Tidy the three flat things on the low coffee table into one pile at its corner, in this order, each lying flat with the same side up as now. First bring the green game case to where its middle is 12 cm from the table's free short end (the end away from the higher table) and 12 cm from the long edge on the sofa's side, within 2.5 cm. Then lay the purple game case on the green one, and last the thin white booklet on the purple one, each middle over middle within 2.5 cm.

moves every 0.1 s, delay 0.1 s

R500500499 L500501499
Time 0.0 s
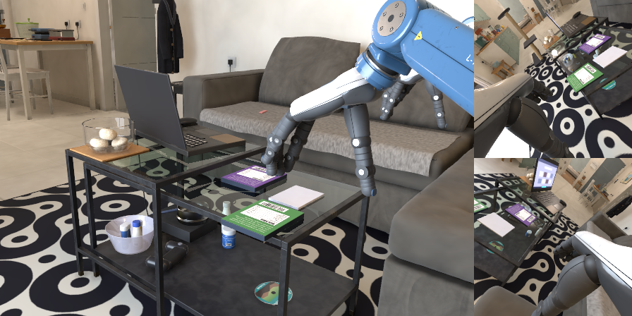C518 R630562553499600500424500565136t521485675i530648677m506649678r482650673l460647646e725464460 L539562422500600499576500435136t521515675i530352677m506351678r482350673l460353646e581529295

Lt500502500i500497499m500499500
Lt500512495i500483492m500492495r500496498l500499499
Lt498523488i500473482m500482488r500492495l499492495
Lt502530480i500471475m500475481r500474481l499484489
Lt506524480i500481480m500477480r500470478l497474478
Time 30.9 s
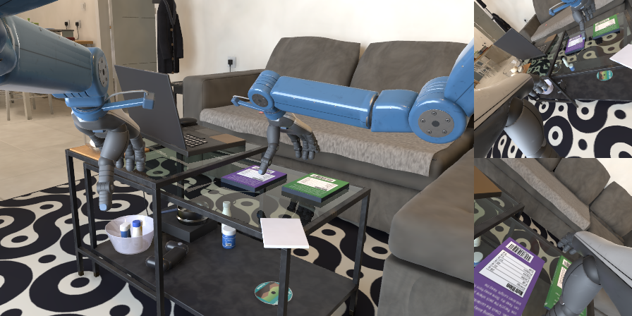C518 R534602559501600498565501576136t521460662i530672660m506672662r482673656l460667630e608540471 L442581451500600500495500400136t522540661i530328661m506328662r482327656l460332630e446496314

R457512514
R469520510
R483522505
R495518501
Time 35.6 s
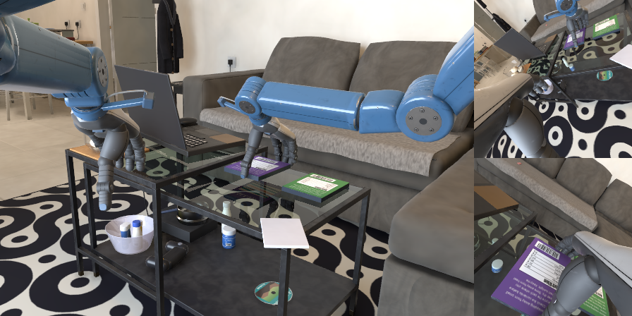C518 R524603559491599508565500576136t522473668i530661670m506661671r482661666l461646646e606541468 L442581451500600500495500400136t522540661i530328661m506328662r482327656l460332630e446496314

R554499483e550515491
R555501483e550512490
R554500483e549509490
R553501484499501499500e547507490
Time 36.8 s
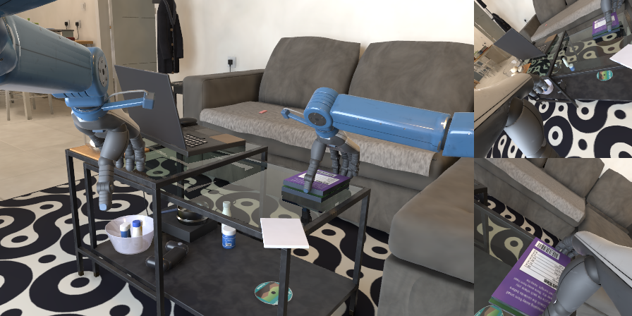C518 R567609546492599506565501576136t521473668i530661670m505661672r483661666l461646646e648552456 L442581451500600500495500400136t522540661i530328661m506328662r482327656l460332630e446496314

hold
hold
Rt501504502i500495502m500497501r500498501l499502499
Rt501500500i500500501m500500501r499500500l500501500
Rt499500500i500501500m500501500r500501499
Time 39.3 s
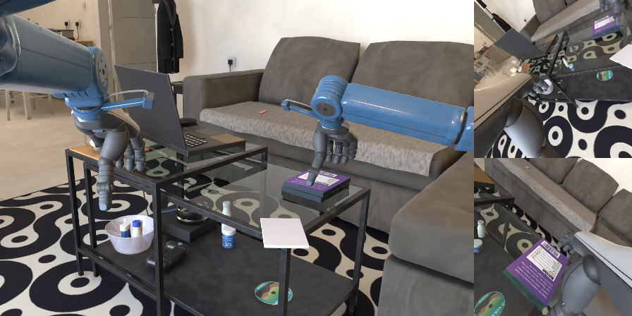C518 R561600535492600505544498590136t521460661i530672661m506673662r482673656l460667631e656550457 L442581451500600500495500400136t522540661i530328661m506328662r482327656l460332630e446496314

R490501475500480500500
R490501476500480500500
R489501476500480500500
R489501476500480500500
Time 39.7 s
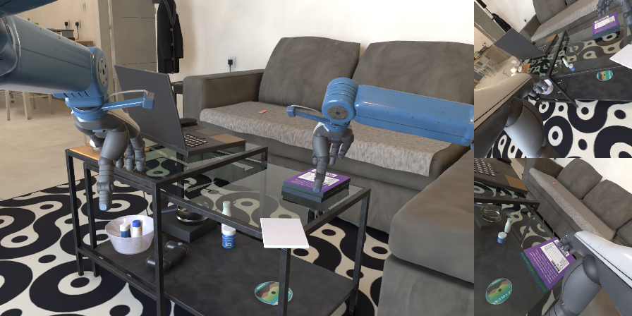C518 R557600526492600504517497598136t521460661i530672661m506673662r482673656l460667631e664548457 L442581451500600500495500400136t522540661i530328661m506328662r482327656l460332630e446496314

R489500476500480500500
R489500476500480500500e515488510
R489501476500480500500
R489501476500480500500
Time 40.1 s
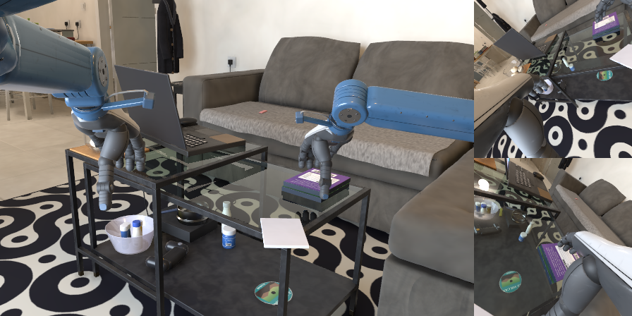C518 R552600516493600503490496599136t521460661i530672661m506673662r482673656l460667631e671545459 L442581451500600500495500400136t522540661i530328661m506328662r482327656l460332630e446496314

R489501476499480500500
R489500476500480500500
R489501476500480500500
R489500476500480500500
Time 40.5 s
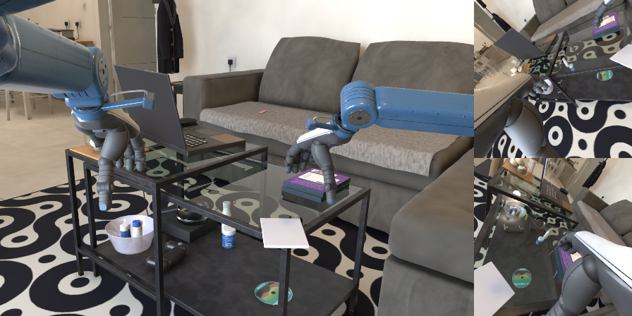C518 R548600507494600502462496593136t521460661i530672661m506673662r482673656l460667631e676541462 L442581451500600500495500400136t522540661i530328661m506328662r482327656l460332630e446496314

R489501477499480500500
R489500477499480500500e504486518
R489500476500480500500e502486518
R489500476500480500500
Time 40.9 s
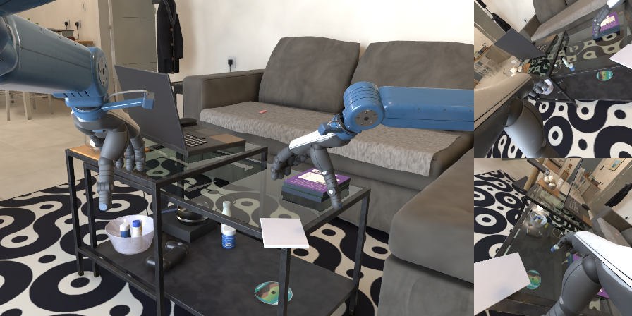C518 R543600497495600501438497579136t521460661i530672661m506673662r482673656l460667631e678536467 L442581451500600500495500400136t522540661i530328661m506328662r482327656l460332630e446496314

R489501476500480500500
R489500477499480500500
R489500476499480500500
R488500477500480500500
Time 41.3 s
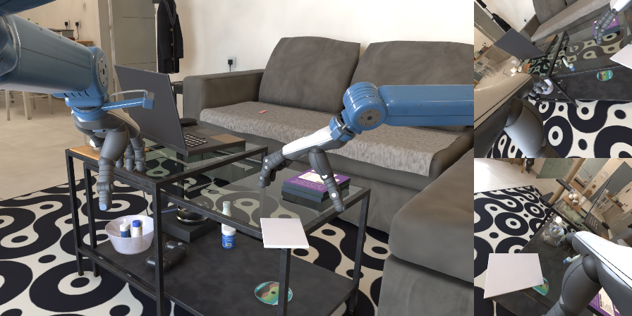C518 R539600488497600500419497558136t521460661i530672661m506673662r482673656l460667631e678532473 L442581451500600500495500400136t522540661i530328661m506328662r482327656l460332630e446496314

R488501476500480499500
R489500476499480499500
R489500476499480500500
R489502477499481500500
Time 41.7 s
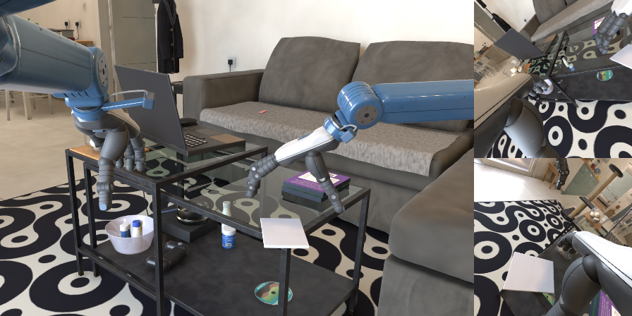C518 R534600478499600500406499533136t521460661i530672661m506673662r482673656l460667631e675528479 L442581451500600500495500400136t522540661i530328661m506328662r482327656l460332630e446496314

R489504477499481500500
R490508480499482500500
R493513485500484500500
R495514491499489500500
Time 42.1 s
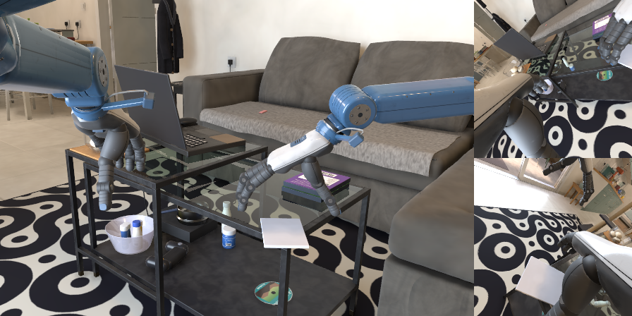C518 R530602470499600501400499507136t521460661i530672661m506673662r482673656l460667631e670526484 L442581451500600500495500400136t522540661i530328661m506328662r482327656l460332630e446496314

hold
R499502499499499501500
R501500500
hold
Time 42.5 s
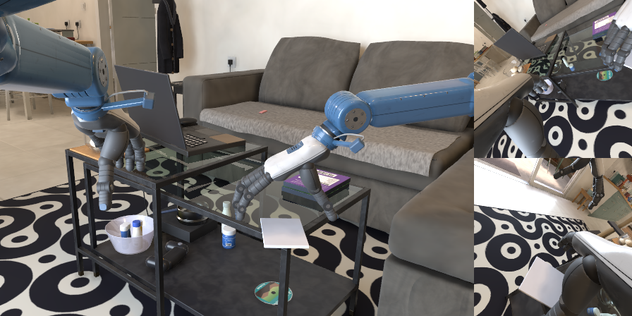C518 R529605468499600500400499500136t521460661i530672661m506673662r482673656l460667631e667525485 L442581451500600500495500400136t522540661i530328661m506328662r482327656l460332630e446496314

R500501500500500500500
Rt500503502i500497503m500499501r500498501
Rt500509506i501490509m501493505r499472507l500491507
Rt500517510i503483513m502487510r500412493l504444521
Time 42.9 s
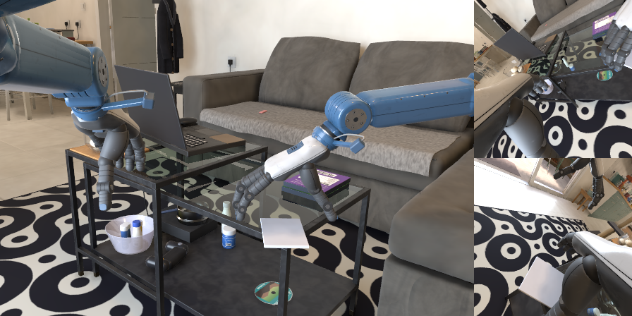C518 R529605468499600500400499500136t521462663i530670663m506672663r482670657l460666631e667525485 L442581451500600500495500400136t522540661i530328661m506328662r482327656l460332630e446496314

Rt501519511i503483511m503486511r502398458l508401494
Rt498515507i502488506m502486509r503430437l509408446
Rt501508504i501492504m501489506r503475455l507456436
Rt501503501i500497502r501495482l501492467
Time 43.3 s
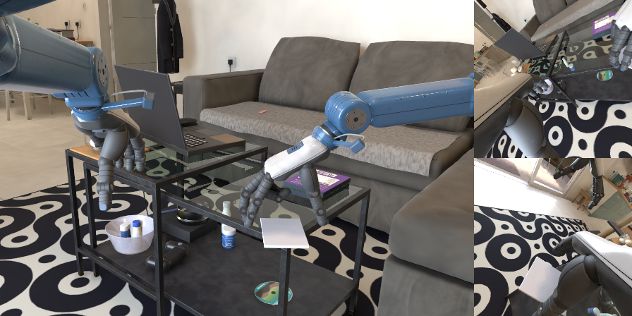C518 R529605468499600500400499500136t520483674i534651676m509654676r484560608l470555606e667525485 L442581451500600500495500400136t522540661i530328661m506328662r482327656l460332630e446496314

Rr501499495l501500494
R501502499t500506502i500494501m500497500r501499493l501501496
R501507499t500509502i500493501m500494500
R501513499t500511501i500492500m500492500
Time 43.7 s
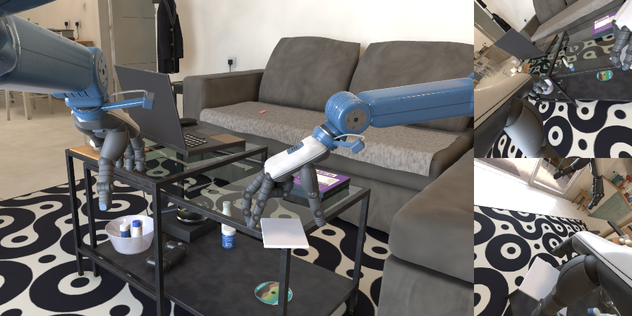C518 R529605468499600500400499500135t522488676i533641679m509648678r486557596l470555587e667525485 L442581451500600500495500400136t522540661i530328661m506328662r482327656l460332630e446496314

R500517499t499510500i500497498m500490500l500500499
R500517500t499509499m500490500
R500515500t500510500i500496499m500490500
R501512500t500510500i500493500m500490500
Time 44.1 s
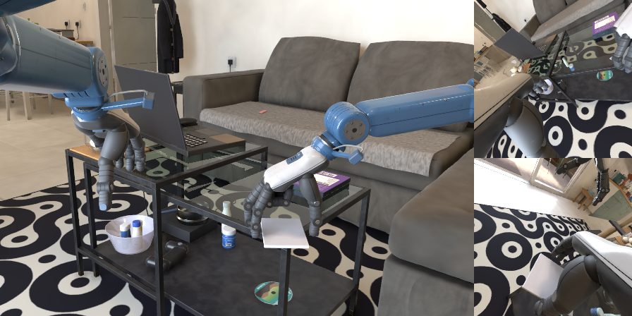C518 R529611468499600500400499500112t521502677i533635678m509635678r486557594l470555585e667527484 L442581451500600500495500400136t522540661i530328661m506328662r482327656l460332630e446496314

R501508499t500505500i500490500m500490500
R500504499t500503500i501491500m500495500
Rt500499500i501501500m500501500
Rt500504500i500502500m500499500l500500499
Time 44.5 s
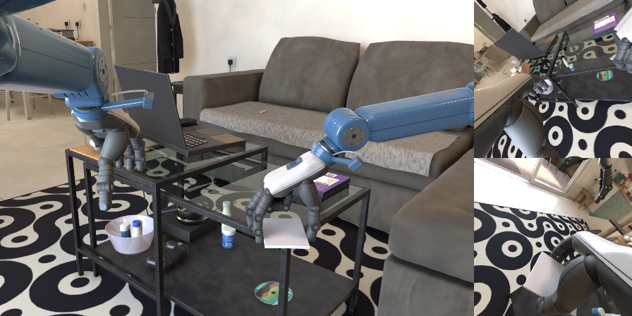C518 R529614468499600500400499500097t521507677i534625678m509626678r486557594l470555585e666528483 L442581451500600500495500400136t522540661i530328661m506328662r482327656l460332630e446496314

Rt500509500i499499500m500497500r499501497l500501497
Rt500511500i499495500m500494500r500500496l501501496
Rr500500496l501501496
Rt500511500i500494500m500493499r500500496l501501496
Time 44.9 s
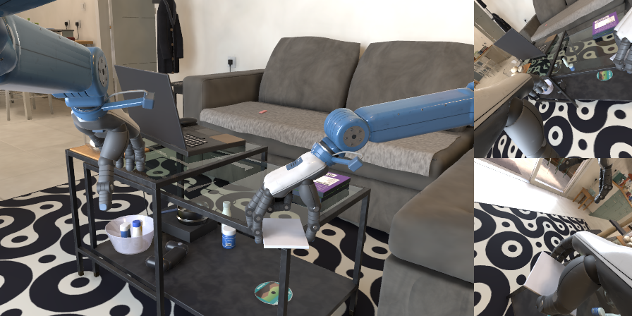C518 R529614468499600500400499500096t521509677i533627678m509626678r486557590l470556581e666528483 L442581451500600500495500400136t522540661i530328661m506328662r482327656l460332630e446496314

Rr500500496l501501497
Rr500501496l500501497
Rr500501496l500501497
hold
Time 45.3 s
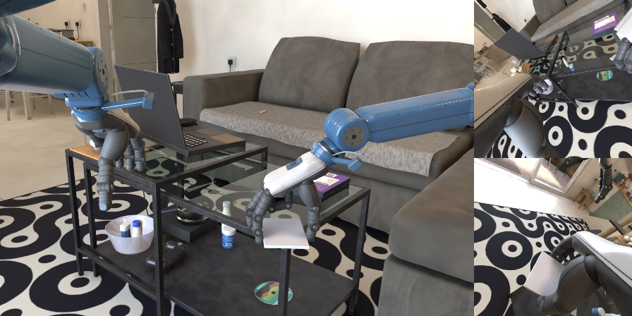C518 R529614468499600500400499500095t521509677i534626678m509626678r486557585l470558577e666528483 L442581451500600500495500400136t522540661i530328661m506328662r482327656l460332630e446496314

Rr499501496l500501497
hold
hold
Rm500494500r500502499l500501499
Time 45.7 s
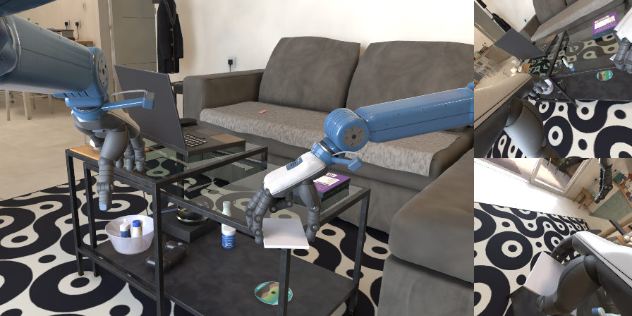C518 R529614468499600500400499500095t521509677i534626678m509626678r486558581l469559573e666528483 L442581451500600500495500400136t522540661i530328661m506328662r482327656l460332630e446496314

hold
hold
Rt501511500r499502499
hold
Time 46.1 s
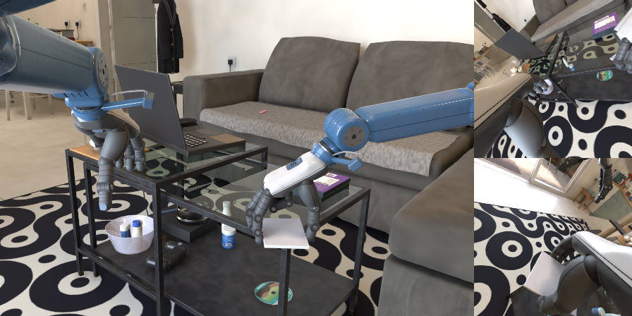C518 R529614468499600500400499500095t521509677i534626678m509626678r485561580l469560573e666528483 L442581451500600500495500400136t522540661i530328661m506328662r482327656l460332630e446496314

hold
R500493499
R500484499
R500472500500501500500
R501466504500503500500
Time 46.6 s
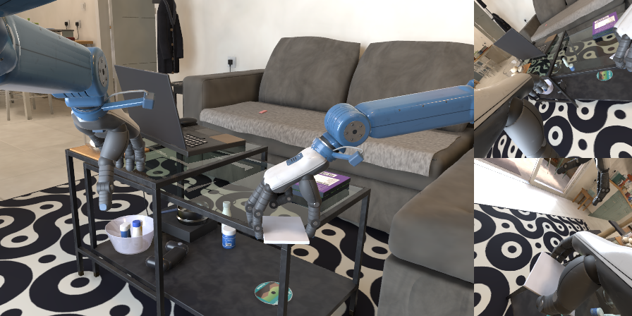C518 R529610468499600500400499500095t522509677i534626678m509626678r485561580l469560573e667528483 L442581451500600500495500400136t522540661i530328661m506328662r482327656l460332630e446496314

R506465517500507500500e507483513
R512471531500511500500
R518483544500514499500
R520494549500514499500
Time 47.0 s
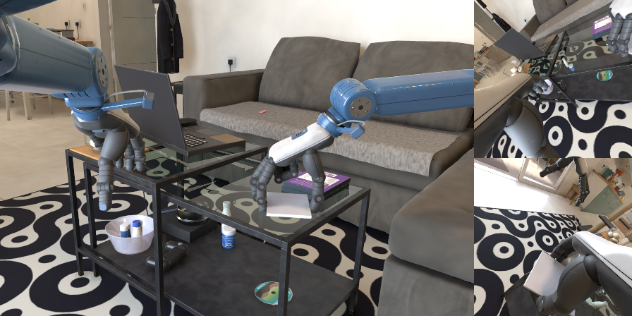C518 R532597476499600500401499512095t522509677i534626678m509626678r485561580l469560573e671522487 L442581451500600500495500400136t522540661i530328661m506328662r482327656l460332630e446496314

R521500552500515500500
R521501553501515500500
R521501552501515500500
R521500552501514499500
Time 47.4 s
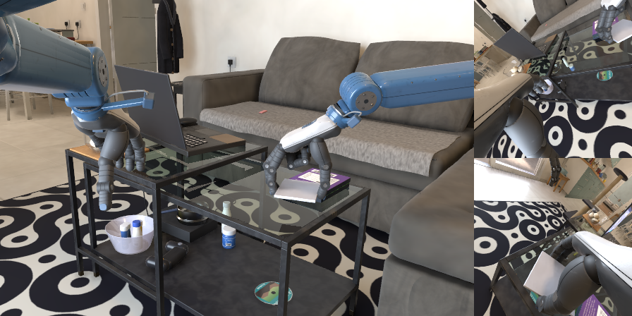C518 R540597497499600500405499531095t522509677i534626678m509626678r485561580l469560573e678516489 L442581451500600500495500400136t522540661i530328661m506328662r482327656l460332630e446496314

R521500552501514499500
R521500552501515500500
R521501551501515500500
R521500552501514500500
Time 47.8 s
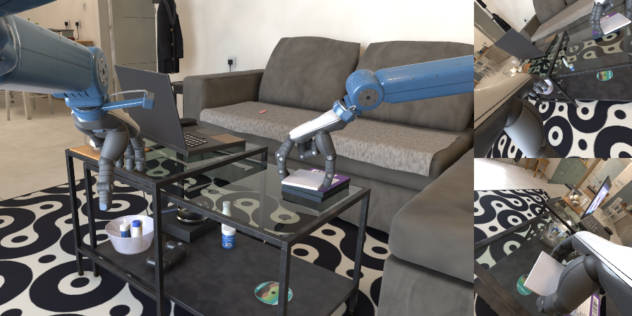C518 R549597518499600499413500550095t522509677i534626678m509626678r485561580l469560573e683511489 L442581451500600500495500400136t522540661i530328661m506328662r482327656l460332630e446496314

R520500552501513499500
R520502549502512499500
R516509539502508500500e498496504
R512515529e496499503
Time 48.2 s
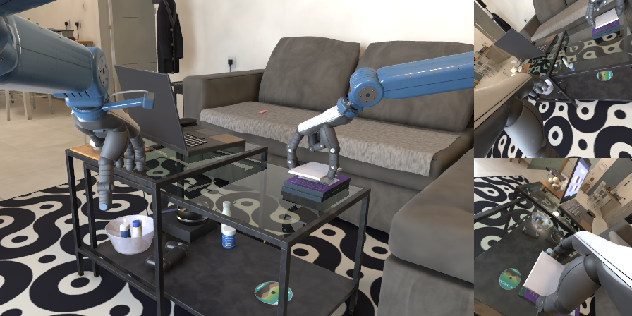C518 R557597538500600499423500564095t522509677i534626678m509626678r485561580l469560573e685509490 L442581451500600500495500400136t522540661i530328661m506328662r482327656l460332630e446496314

R507518515
R503515506
R501510499
Rt499511500
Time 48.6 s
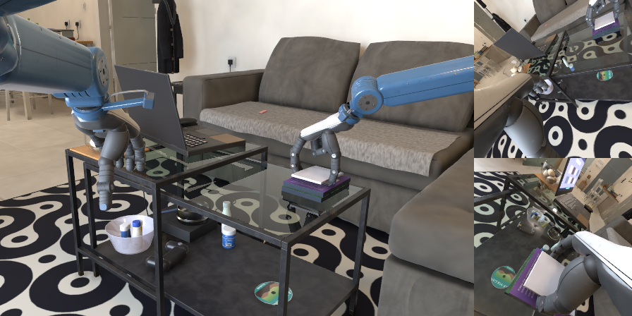C518 R559604545499600500424499565095t522509677i534626678m509626678r485561580l469560573e684509491 L442581451500600500495500400136t522540661i530328661m506328662r482327656l460332630e446496314

hold
hold
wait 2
Rt500509500i500497500m500495499
Rt500503500i500499500m500498500
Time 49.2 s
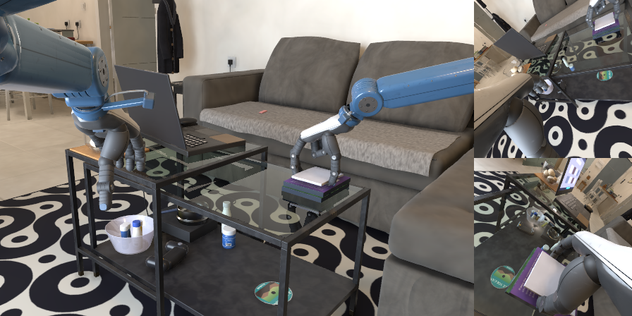C518 R559604544499600501424499565095t521509677i534626678m509626678r485561580l469560573e684510490 L442581451500600500495500400136t522540661i530328661m506328662r482327656l460332630e446496314

Rt500499500i500501500m500501500
hold
Rt500499500i500501500m500501500
Ri500501500m500501500
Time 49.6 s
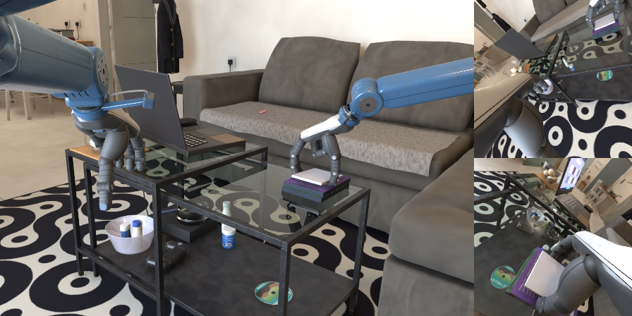C518 R559604544499600501424499565098t521507677i534627678m509627678r485561580l469560573e684510490 L442581451500600500495500400136t522540661i530328661m506328662r482327656l460332630e446496314

Rt500497500i500503500m500503500
Rt500493500i500506500m500506500r500498503l501498503
Rr501496505l500498504
Rr500497509l501497507
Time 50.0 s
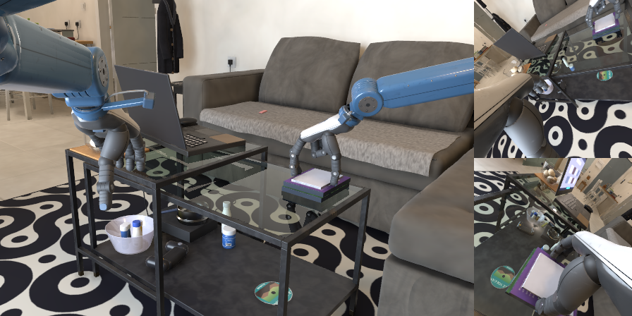C518 R559604544499600501424499565108t521502677i534632678m509632678r485559582l469559574e684510490 L442581451500600500495500400136t522540661i530328661m506328662r482327656l460332630e446496314

R500499499r500500506l500500505
R500492499t501499500r500500504l500501504
R500484499r500500503l501500502
R502473496r500500503l501500502
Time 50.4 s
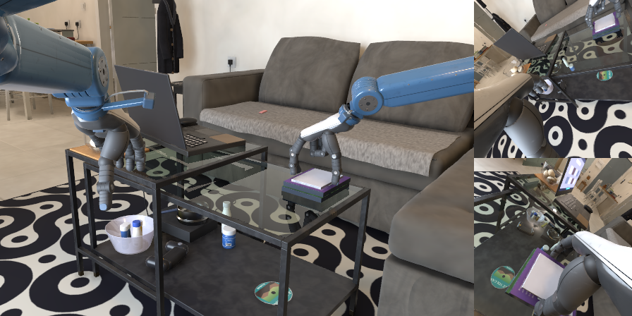C518 R559602544499600501424499565112t521500677i534633678m509633678r486558589l469558581e684509490 L442581451500600500495500400136t522540661i530328661m506328662r482327656l460332630e446496314

R505467490r500500503l501499502
R510465481r500500503
R515468471
R519473464l500499501
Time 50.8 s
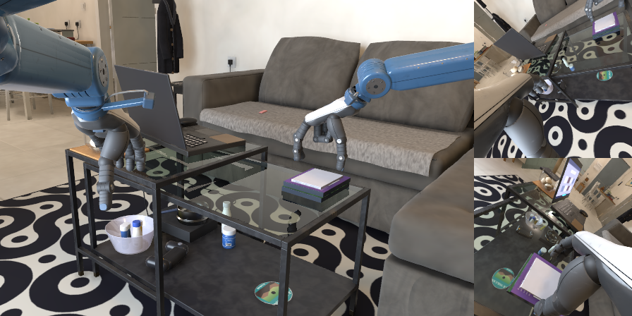C518 R562590539499600501424498565112t521499677i534633678m509633678r486557593l469557583e689502492 L442581451500600500495500400136t522540661i530328661m506328662r482327656l460332630e446496314

R521475462
R520479462l501499501
R519481465
R515486472
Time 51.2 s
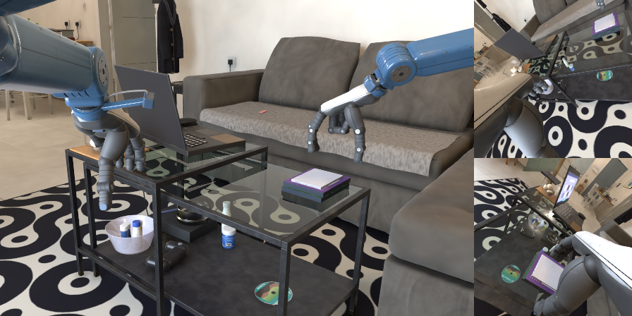C518 R569580525498600502424497565112t521499677i534633678m509633678r486558594l470556584e700489492 L442581451500600500495500400136t522540661i530328661m506328662r482327656l460332630e446496314

R511490479
R506495488
hold
hold
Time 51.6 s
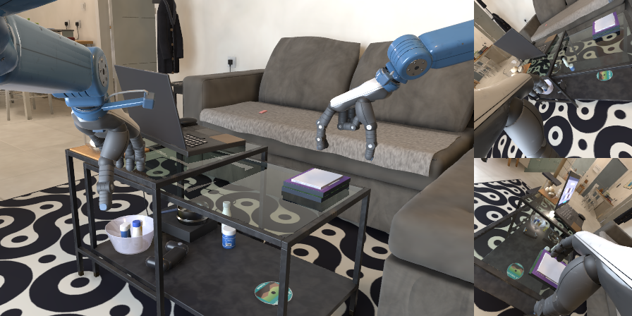C518 R573576518499600501424498565112t521499677i534633678m509633678r486557594l470555585e704481492 L442581451500600500495500400136t522540661i530328661m506328662r482327656l460332630e446496314

hold
hold
hold
hold
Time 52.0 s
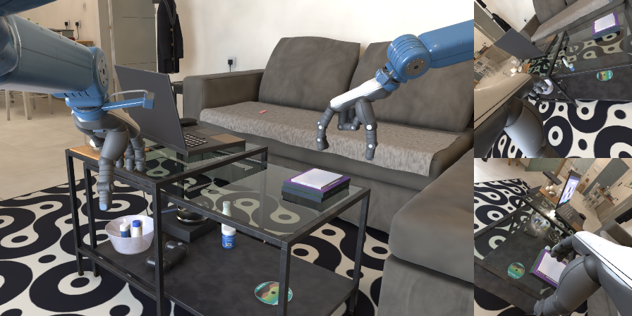C518 R573576518499600500424499565112t521499677i534633678m509633678r486557594l470555585e704481492 L442581451500600500495500400136t522540661i530328661m506328662r482327656l460332630e446496314

hold
hold
hold
hold
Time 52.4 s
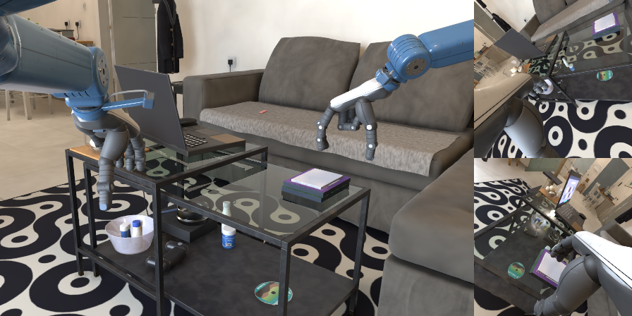C518 R573576518499600500424499565112t521499677i534633678m509633678r486557594l470555585e704481492 L442581451500600500495500400136t522540661i530328661m506328662r482327656l460332630e446496314

hold
hold
hold
hold
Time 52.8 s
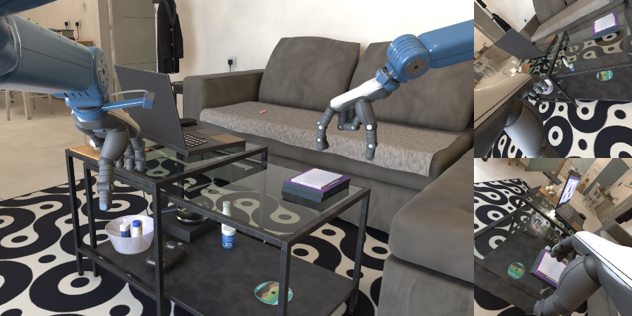C518 R573576518499600500424499565112t521499677i534633678m509633678r486557594l470555585e704481492 L442581451500600500495500400136t522540661i530328661m506328662r482327656l460332630e446496314

done
